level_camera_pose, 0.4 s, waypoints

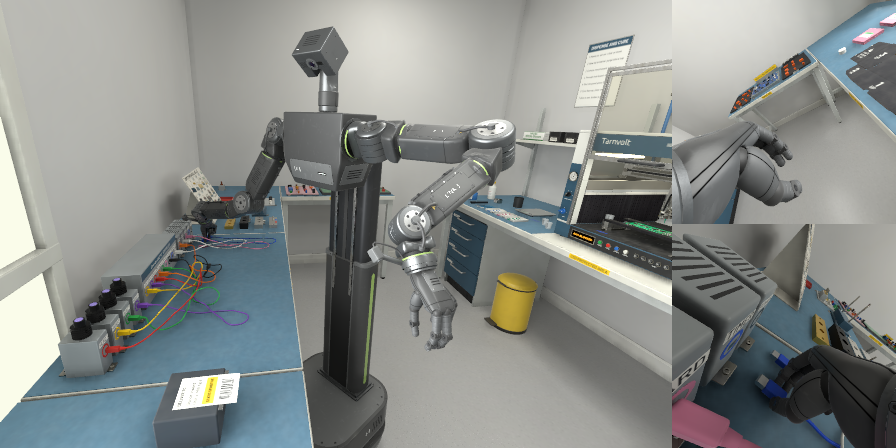R -615 579 1481, -9 100 0, -5 0 100, 10, tips 13 29 104, 20 52 105, 6 51 105, -8 33 49, -18 33 44. L 170 362 485, -7 100 -5, -50 0 87, 26, tips 13 -20 104, 20 -59 106, 5 -59 105, -8 -34 56, -18 -33 50. Base. Camera 1394, 1 31 95, 100 -4 0
R346645620491600500495500600010t500500500i500500500m500500500r500500500l500500500 L543590371493600495450500587026t500500500i500500500m500500500r500500500l500500500 B500500500

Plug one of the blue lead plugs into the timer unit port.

R349630620491600499490500600000t501518493i499492496m499488495r499502498l500501499 L542590371
